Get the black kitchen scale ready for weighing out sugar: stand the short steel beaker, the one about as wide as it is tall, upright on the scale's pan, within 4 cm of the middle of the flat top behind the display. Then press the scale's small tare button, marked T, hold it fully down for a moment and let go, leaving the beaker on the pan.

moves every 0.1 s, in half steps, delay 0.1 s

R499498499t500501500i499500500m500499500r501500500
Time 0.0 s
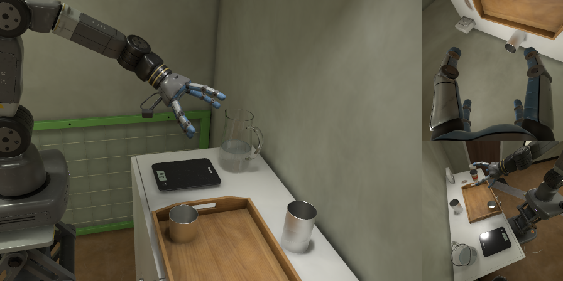C529 R505595459579553469539495592126t500427623i572500623m500572623r428500623e399542457

R497504497497498503500t500512500i488500500m500488500r512500500
R493512496496494507500
R491520495492490515500t500510499i490500499m500490499r510500499
R488526495490486520500t500504500i501500500m500501500r499500500
R486536495488482522500t500505501i489500501m500489501r511500501
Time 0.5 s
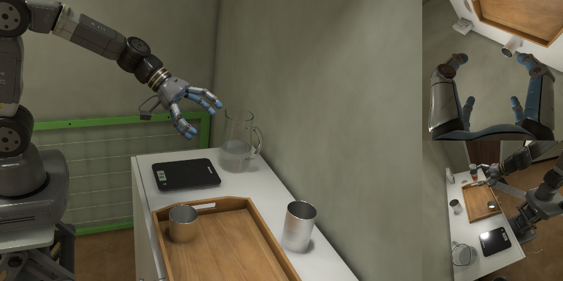C529 R504599458576558471534503594106t500440623i560500623m500560623r440500623e399542456

R483542492488480525500t500499500i496500500m500496500r504500500
R483544492487478526500t500500499i497500499m500497499r503500499
R483544492488474525500t500500499i500500499m500500499r500500499
R483546492488474525500t500511501i484500500m500484500r516500500
R483548492490474523500t500501500i500500499m500499500r501500500
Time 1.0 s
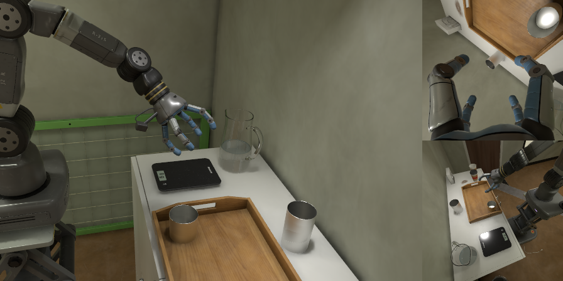C529 R499612457566571478511520597099t500442623i555500623m500555623r445500623e400542456

R485550492490472523500t500499500i504500500m500504500r496500500
R485550492491470522500
R484552494492470520500i505500500
R484554494492470520500
R487556494491468519500
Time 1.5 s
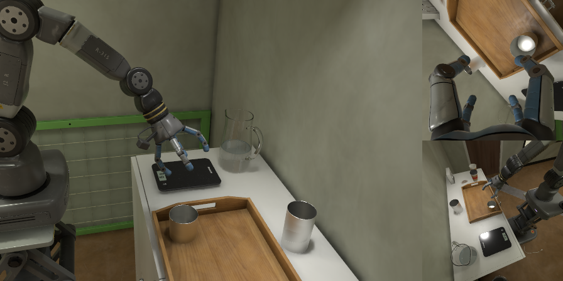C529 R495627456555583488480527594098t500443623i556500623m500556624r444500624e405543455

R488558492492466517500
R490560493494466516500
R491562495494466513500
R496558496493468510500
R497548497493472507500
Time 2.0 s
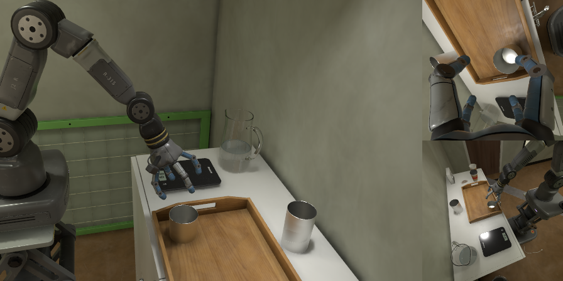C529 R492644455544590497448528581099t500444623i557500623m500556624r444500624e415547454

R500536497496480504500
R500524497497486503500
R500514497497490503500
R499508499499494501500
R499504499500496500500
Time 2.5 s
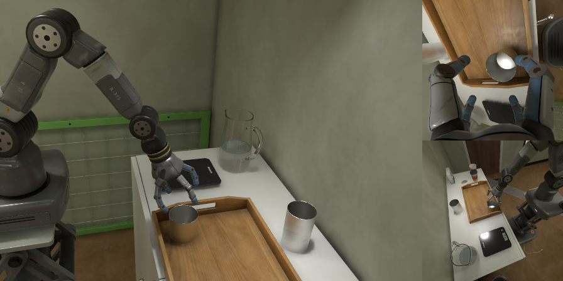C529 R493653455540591500435528571099t500444623i557500623m500556624r444500624e423550453

hold
hold
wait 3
R497496497
hold
hold
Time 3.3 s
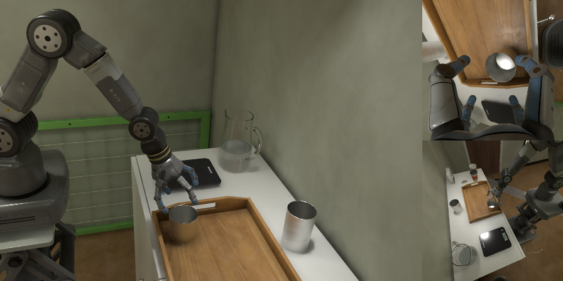C529 R493653455540591501434528570099t500444623i557500623m500556624r444500624e423551453

R499500499
R500512500
R501526501
R503540500
R506550500
R506554500499500499500
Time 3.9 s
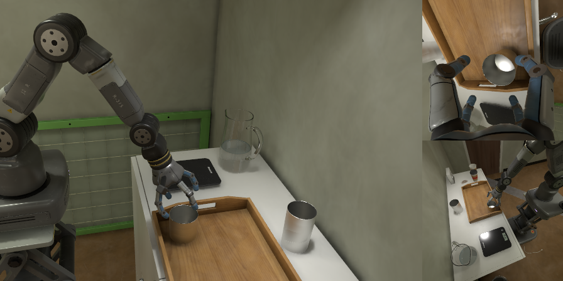C529 R493659455540591501434528570099t500444623i557500623m500556624r444500624e427553453

R503552500t500503500i497500500m500497500r503500500
R501542499t500506500i494500500m500495500r505500500
R501532499i496500500m500497500r503500500
R500522497i496500500m500496500r504500500
R499514499
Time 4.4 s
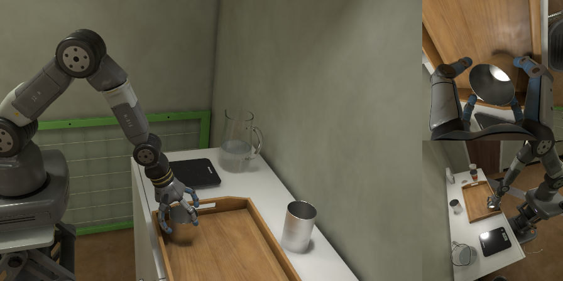C529 R495672455541591501434529569091t500448623i553500623m500553623r447500623e436561454

R499506499t500501500i494500500m500494500r506500500
Ri499500500m500499500r501500500
Rt500503500i493500500m500493500r507500500
Ri496500500m500496500r504500500
Rt500510500i495500500m500495500r505500500
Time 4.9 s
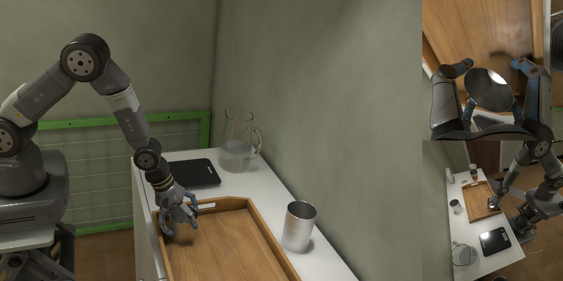C529 R495674455541591501434529569084t500450623i548500623m500548624r452500624e438563454

Rt500502500i499500500m500499500r501500500
Rt500503500i490500499m500490499r510500499
Rt500508499i482500497m500481497r518500497
Rt500513498i477500495m500477495r523500495
R499494499i478500496
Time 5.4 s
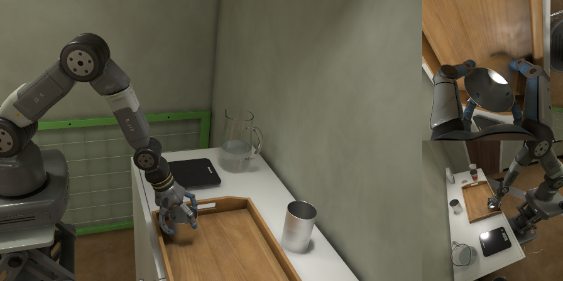C529 R495674455541591501434529569077t500454623i545500623m500544623r455500623e438562454

R499482499
R499464499
R499438499
R497420500i478501496r521501496
R497426500
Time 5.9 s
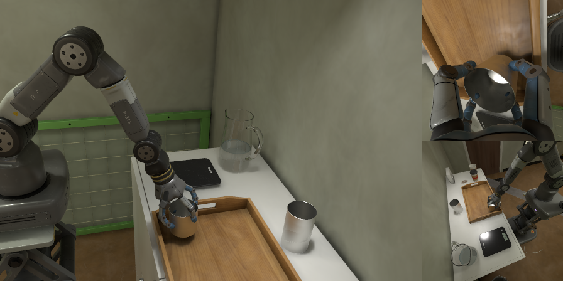C529 R495667455541591501434529569075t500455623i544500623m500544623r456500623e433558454

R499444499
R500464497
R500482497
R499492499
Ri478501496r521501496
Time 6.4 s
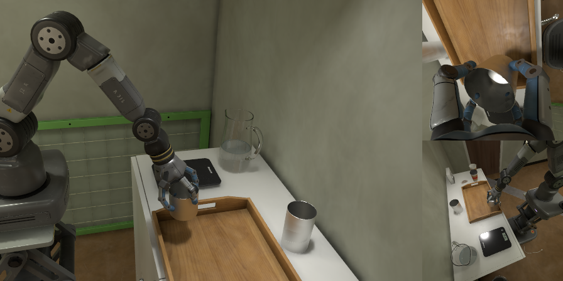C529 R494654455541591500434529570075t500455623i544500623m500544623r456500623e425552454

Ri478501496r521501496
R499498499i478502496r521502496
R499498501500498500500i478502496r521502496
R499498518500494500500i478502496r521502496
R500496538500490500500i478502496r521502496
R500496559500484500500i478502496r521502496
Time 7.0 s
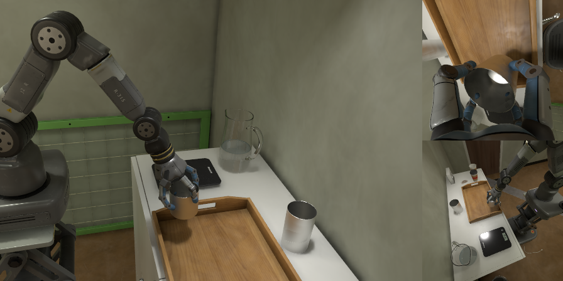C529 R495654457541591501433529568075t500455623i544500623m500544623r456500623e425552454

R501498576501480501500i478502496r521502496
R501498591501476501500i478502496r521502496
R503498598501474499500i478502496r521502496
R503496600501474499500i478502496r521502496
R502496602500474500500i478503496r521503496
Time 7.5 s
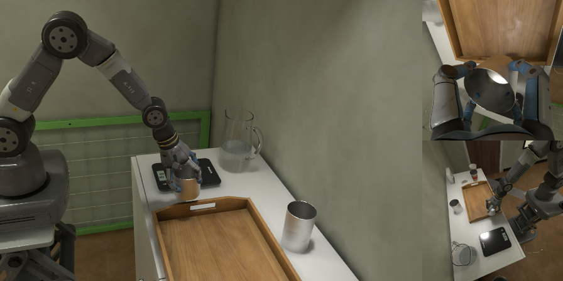C529 R496654479539591509421529554075t500455623i544500623m500544623r456500623e426553462

R502496602501476501500i478503496r521503496
R500496600501478501500i478503496r521503496
R502498599501478499500i478503496r521503496
R502504599501478499500i478503496r521503496
R502518596503480500500i478503496r521503496
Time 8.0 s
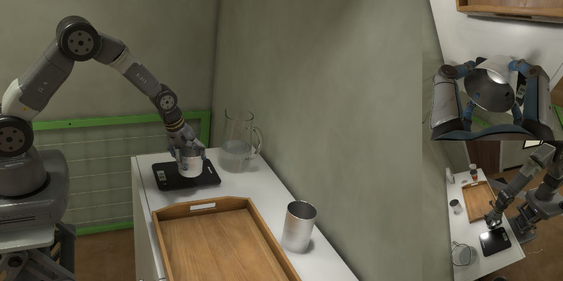C529 R496654508536592517411529534075t500455623i544500623m500544623r456500623e429558474

R503530589501482501500i478503496r521503496
R502540564501488501500i478503496r521503496
R500546535501492499500i478503496r521503496
R499540516501496499500i478503496r521504496
R499528504i478504496r521504496
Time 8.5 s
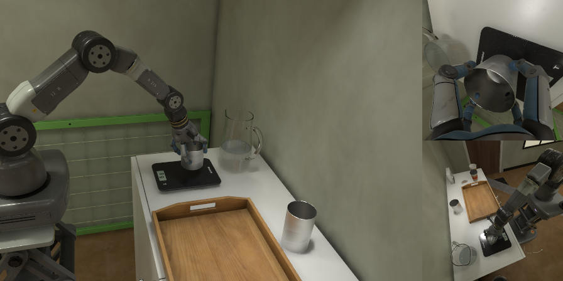C529 R497663529533592523406528521075t500455623i544500623m500544623r456500623e434569485

R500516500i478504496r521504496
R499508499i478504496m500478495r521504496
Ri478504496r521504496
Rt500510499i478504496r521504496
Ri478504496r521504496
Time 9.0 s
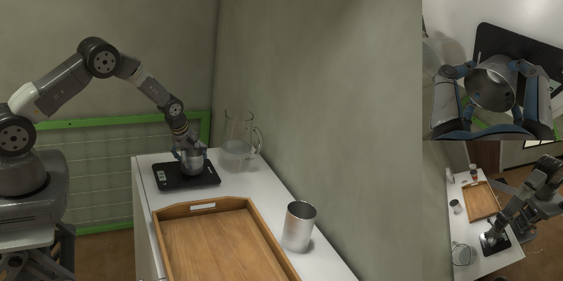C529 R497669530533592523406528521075t500455623i544500623m500544623r456500623e435572486

Ri478504496r521504496
Ri478504496r521504496
Ri478504496r521504496
R500500497i478504496r521504496
R500504497i478504496r521504496
R499506499i478504496r521504496
R497508497i478504496r521504496
R497508497i478504496r521504496
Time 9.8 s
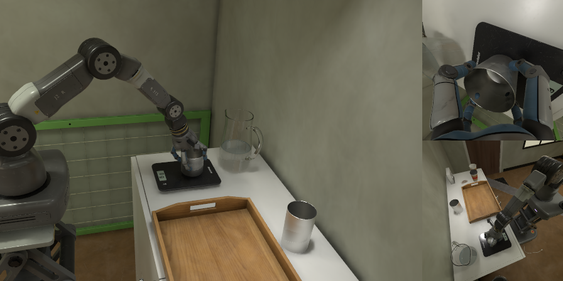C529 R497670530533592523406528521075t500455623i544500623m500544623r456500623e436573486

R498506496i478504496m500477495r521504496
R500504497i478504496r521504496
R499504499i478504496r521504496
R499504499i478504496r521504496
R499496499i478504496r521504496
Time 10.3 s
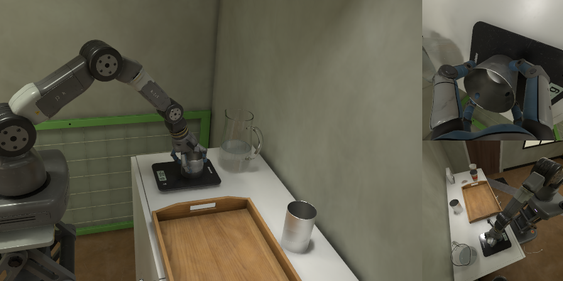C529 R497672530533592523406528521075t500455623i544500623m500544623r456500623e437575487

Ri478504496m500478495r521504496
R500498497t500510499i478505496m500477495r521505496
Ri478505496r521505496
Ri478505496r521505496
Ri478505496r521505496
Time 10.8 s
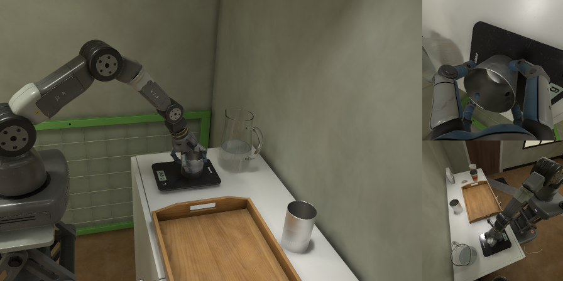C529 R497672530532592523406528521075t500455623i544500623m500544623r456500623e437575487

Rt500508499i482503497m500480496r518503497
Rt500503500i492502499m500492499r508502499
Rt500499500i501500500m500501500r499500500
Rt500497500i503500500m500503500r497500500
Rt500496500i504500500m500504500r496500500
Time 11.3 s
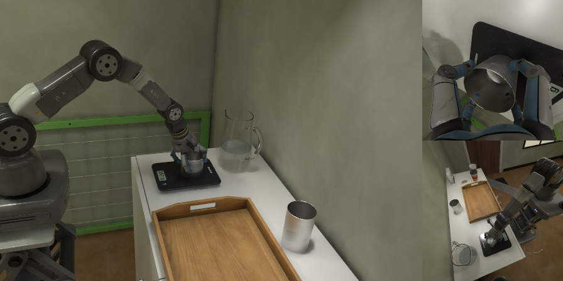C529 R497672530532592523406528521078t500453623i546500623m500545623r454500623e437575487

Rt500490500i510500500m500511500r490500500
Rm500509500
Rt500495500i506500500r494500500
Ri502500500m500502500
Rt500501500
R499496499
R499486499
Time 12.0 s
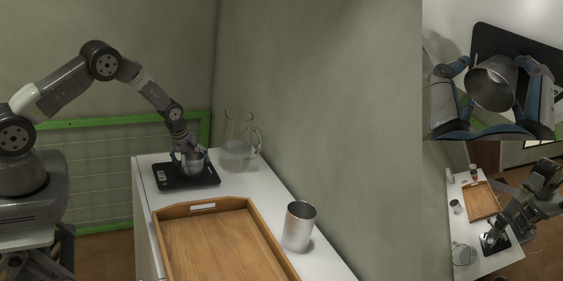C529 R497672530533592523406528521097t500444623i555500623m500555623r444500623e437575487

R497470497
R494448495
R491428492
R490430491
R490448491
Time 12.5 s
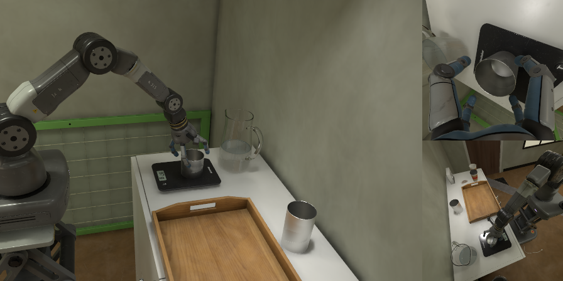C529 R496662530533592523406528521097t500445623i555500623m500555623r444500623e433568484

R493468493
R494482495
hold
R497496497
hold
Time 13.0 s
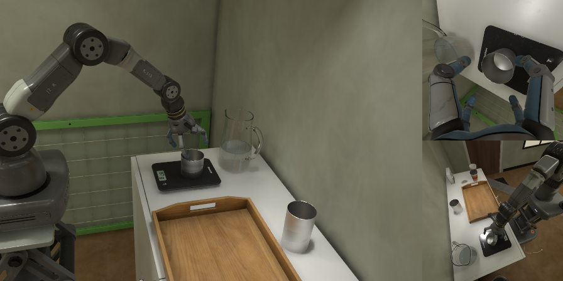C529 R495654529533592523406528521097t500445623i555500623m500555623r444500623e430563482

hold
Rr501500500
Rt500507503i496500502m500496502r504500502
Rt500528506i488500506m500485506r513500505
Rt500549502i475500507m500472507r525500507
Rt500561490i468500505m500466504r532500506
Rt500553481i472500502m500478502r527500503
Rt500533482i483500500
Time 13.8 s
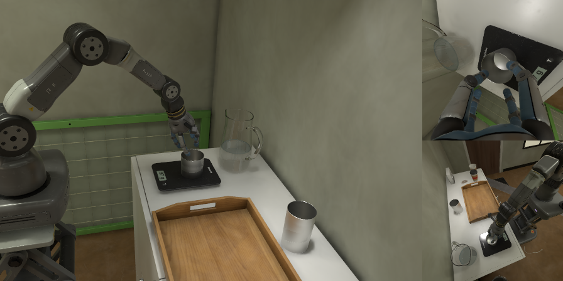C529 R495654529533592523406528521028t500492627i536500630m500534631r464500631e430563482

Rt500514491i496500500m500496500r505500500
Rt500502498i497500498m500493498r502500498
Rt500497502i491500490m500489490r506500491
Rt500489506i495500475m500490475r505500475
Rt500483508i502500465m500497466r499500466
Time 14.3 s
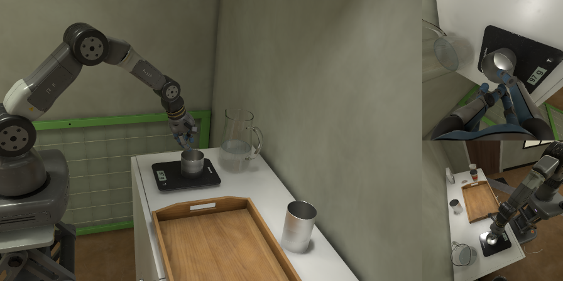C529 R495654529533592523406528521000t500519614i517500628m500521629r483500629e430563482

Rt500483509i508500472m500497469r494500471
Rt500489506i507500484m500496478
Rt500494503m500501490r497500493
Ri502500498m500501495r498500497
hold
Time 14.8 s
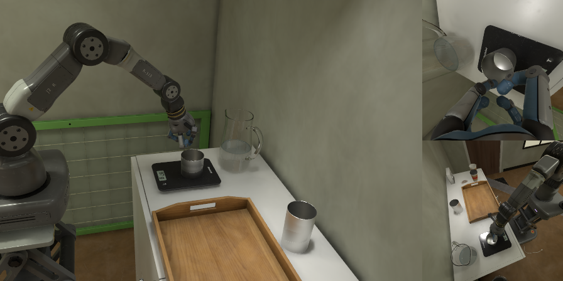C529 R495654529533592523406528521002t500503622i518500592m500519594r482500592e430563482

R490498488
R476500476r499500500
R461504462500502500500
R451508453
R447522449499502501500
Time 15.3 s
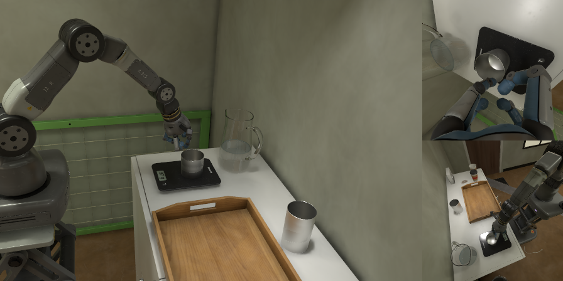C529 R490655524533592523406528522005t500500623i519500591m500519591r481500591e427560480

R445538447
R453554454499502501500
R464568465499502501500
R479568478499502501500
R490558488
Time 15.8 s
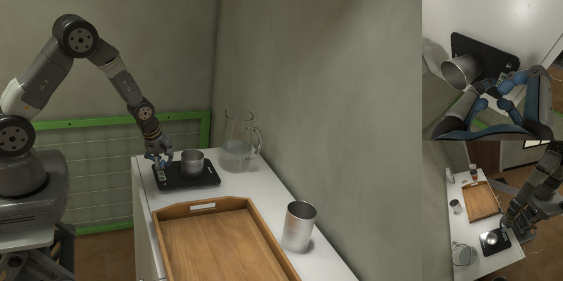C529 R477667512532592522407527523005t500500623i519500591m500519591r481500591e426558478

R495542493
R498528496
R499516499
R499508499
hold
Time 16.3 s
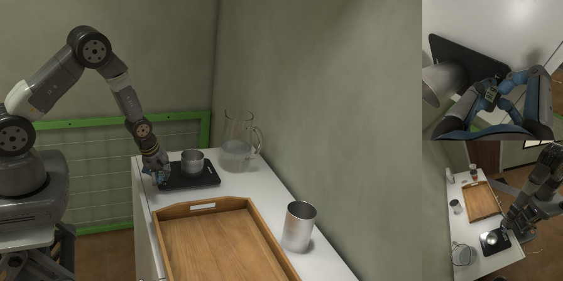C529 R476679511532592521407527523005t500500623i519500591m500519591r481500591e432565481

hold
hold
hold
R497502497
R497506497
R499508499
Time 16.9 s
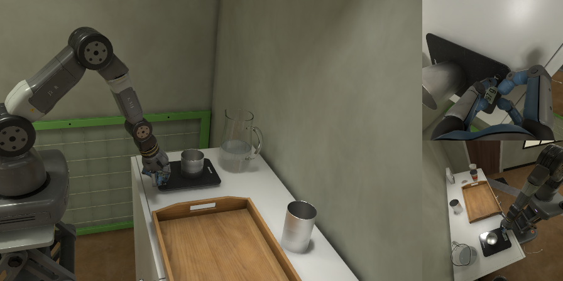C529 R476680511532592521407527523005t500500623i519500591m500519591r481500591e432566482

R499508499
R497506497
R497506497
R497506497
R499498499
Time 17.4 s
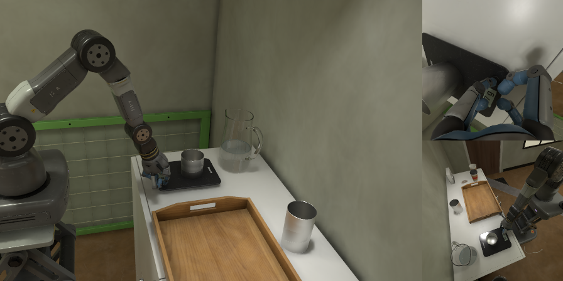C529 R476682511532592521407527523005t500500623i519500591m500519591r481500591e433567483

hold
hold
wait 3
R497504497
R497508497
hold
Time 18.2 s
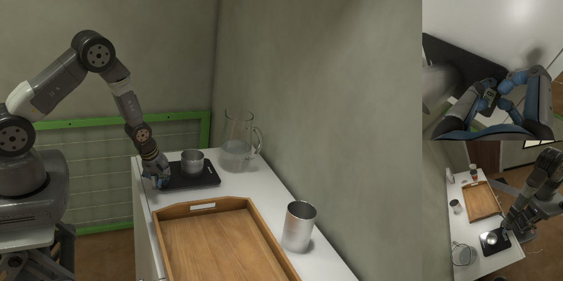C529 R476683511532592521407527523005t500500623i519500591m500519591r481500591e433568483

R497506497
hold
Rt500499500
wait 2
R497496497
R497482497
R497464497
R496448496
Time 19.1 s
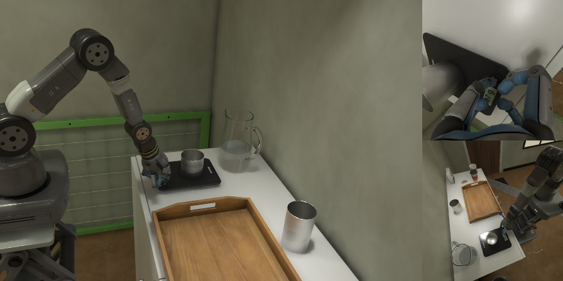C529 R475680511532592521407527523006t500500623i519500591m500519591r481500591e433567482

R491434492
R484424488
R478422485
R477428484t500501500
R481440485
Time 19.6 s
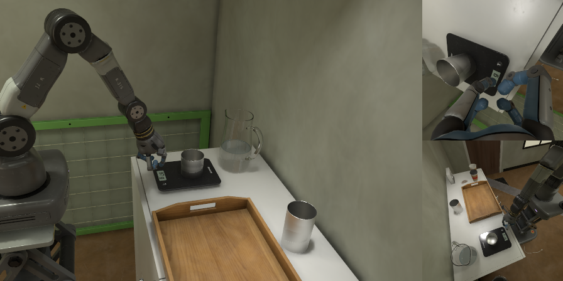C529 R472661509532592521407527523006t500499623i519500591m500519591r481500591e422554475

R484454488
R487470491500500503500
R493480493
R498490496500500500500
hold
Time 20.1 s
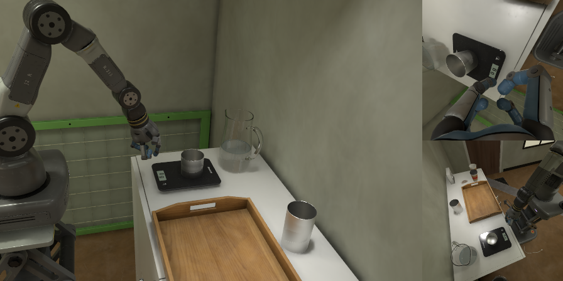C529 R469652506531593521406526523005t500500623i519500591m500519591r481500591e413548469

R499498499
hold
Rt500499500
Rt500489504i503500509m500503509r497500509
Rt500469508i517500526m500517526r483500526
Rt500446505i539500532m500540532r461500532
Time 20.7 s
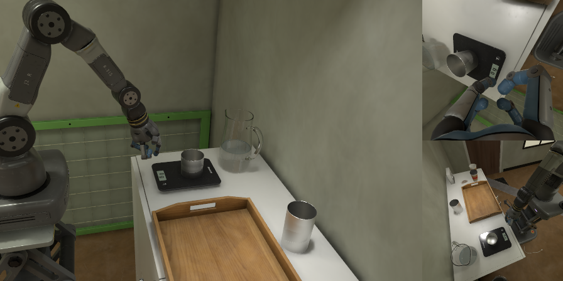C529 R469652507531593521406527523008t500498624i520500593m500519593r480500593e413548469

Rt500444497i547500521m500547521r453500521
Rt500462494i534500507m500534507r466500507
Rt500481495m500516500
Rt500490497i508500499m500508499r492500499
Rt500494497r495500499
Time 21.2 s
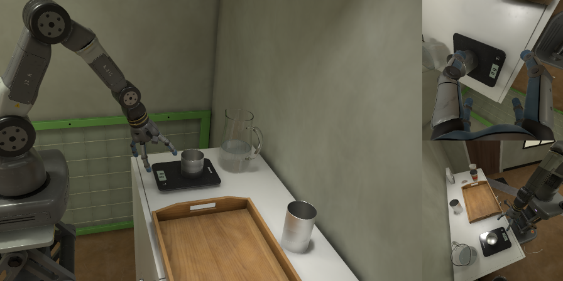C529 R469652507531593521406527523121t500433626i568500624m500568624r432500624e413548469

Rt500497498
hold
hold
hold
hold
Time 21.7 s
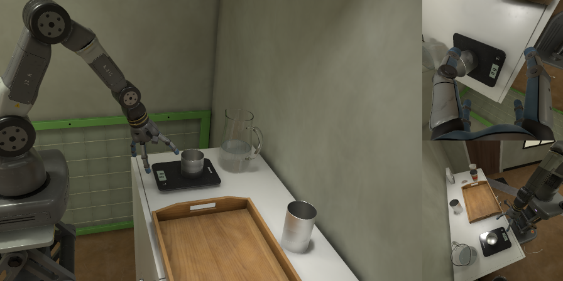C529 R469652507531593521406527523126t500428623i573500623m500572623r427500623e413548469

hold
hold
hold
hold
hold
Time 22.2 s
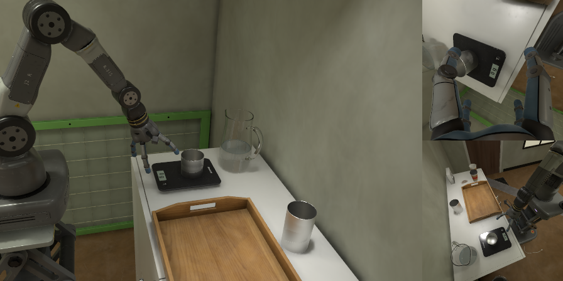C529 R469652507531593521406527523126t500428623i573500623m500572623r427500623e413548469

done
